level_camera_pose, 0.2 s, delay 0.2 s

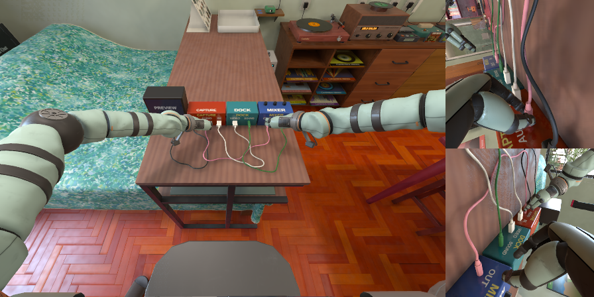R 194 476 478, 0 63 77, -100 0 0, 12, tips 13 22 105, 13 57 105, 6 37 62. L -70 535 523, 6 63 77, -100 0 8, 0, tips 15 -31 105, 13 -48 107, 5 -38 53. Base. Head 0 49. Camera 571, 0 81 59, 100 0 0
R548619369500563577400500500012t500500500i500500500m500500500 L482634381506563577400500508000t500500500i500500500m500500500 B500500500 E500500

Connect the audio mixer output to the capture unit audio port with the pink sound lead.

R549619369501563577400500501020t500492500i499508500 Lt501494498i501506498m500501500
